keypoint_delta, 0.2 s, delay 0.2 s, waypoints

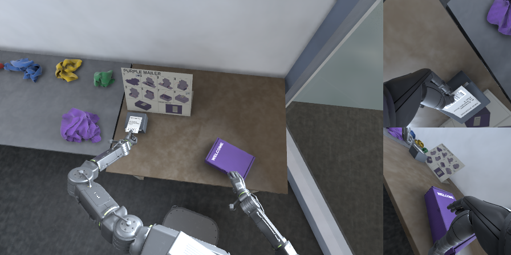R 211 1254 152, -6 98 20, -28 -21 94, 81, tips 13 -11 103, 18 88 105, 3 90 105, -10 90 102, -24 87 86. L -370 1280 454, 9 26 96, 2 -96 26, 0, tips 13 -33 104, 20 -41 105, 6 -42 104, -8 -35 49, -18 -34 44. Base. Camera 1374, -1 94 35, 100 1 0

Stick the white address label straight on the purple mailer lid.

R501500499t500500500i500501500m500499500l500501500 L500475496499500500499500500t501486494i498508496m499505498r500499498l500500500 B500500500
